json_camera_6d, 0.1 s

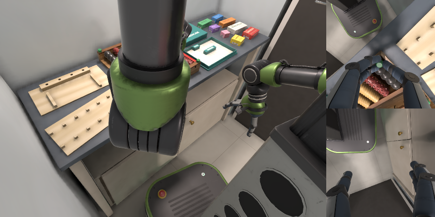R 318 45 807, -16 50 85, -49 -79 37, 126, tips 0 -75 146, 12 74 147, -12 74 147. L -49 -83 700, -5 65 76, -100 -9 2, 3, tips 0 12 145, 12 -8 146, -12 -9 147. Base. Camera 1350, 5 -65 -76
{"right": {"position": [0.318, 0.045, 0.807], "rotation": [-0.855, 0.362, -0.370, -0.493, -0.788, 0.368], "gripper": 0.126, "thumb": [0.000, -0.075, 0.146], "index": [0.012, 0.074, 0.147], "middle": [-0.012, 0.074, 0.147]}, "left": {"position": [-0.049, -0.083, 0.700], "rotation": [-0.077, 0.753, -0.654, -0.996, -0.088, 0.016], "gripper": 0.003, "thumb": [0.000, 0.012, 0.145], "index": [0.012, -0.008, 0.146], "middle": [-0.012, -0.009, 0.147]}, "base": [0.000, 0.000, 0.000]}

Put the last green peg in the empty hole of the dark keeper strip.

{"right": {"position": [0.318, 0.045, 0.807], "rotation": [-0.856, 0.362, -0.370, -0.493, -0.788, 0.369], "gripper": 0.126, "thumb": [0.000, -0.075, 0.146], "index": [0.012, 0.074, 0.147], "middle": [-0.012, 0.074, 0.147]}, "left": {"position": [-0.049, -0.083, 0.701], "rotation": [-0.077, 0.752, -0.655, -0.996, -0.088, 0.016], "gripper": 0.000, "thumb": [0.000, 0.000, 0.140], "index": [0.012, 0.000, 0.142], "middle": [-0.012, 0.000, 0.142]}, "base": [0.000, 0.000, 0.000]}
